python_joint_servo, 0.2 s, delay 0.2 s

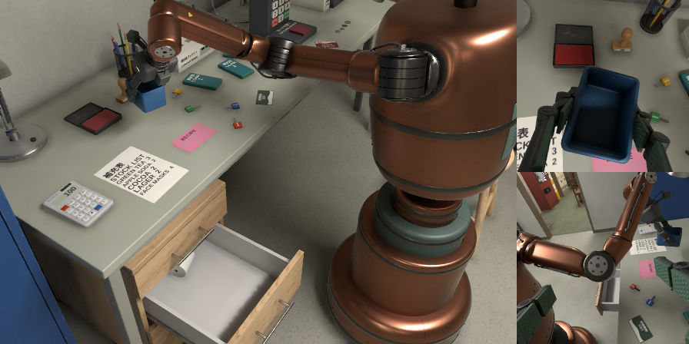R joints 74 46 -21 88 -56 86 -43, 531 -21 1181, -22 88 -42, 97 25 1, 138. L joints 85 0 69 89 -31 -109 -61, 739 417 933, 56 -17 -81, -29 -96 0, 71. Torso joints 268. Camera -155 1200 1648, 41 -63 -66, -83 -55 0
right.servo_j([1.289, 0.799, -0.361, 1.532, -0.976, 1.499, -0.754])
right.gripper.move(0.138)
left.servo_j([1.492, 0.001, 1.197, 1.550, -0.537, -1.902, -1.069])
left.gripper.move(0.071)
torso.move(0.268)

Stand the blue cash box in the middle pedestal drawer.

right.servo_j([1.290, 0.801, -0.359, 1.534, -0.976, 1.499, -0.751])
left.servo_j([1.480, -0.014, 1.199, 1.617, -0.559, -1.917, -1.067])
left.gripper.move(0.065)
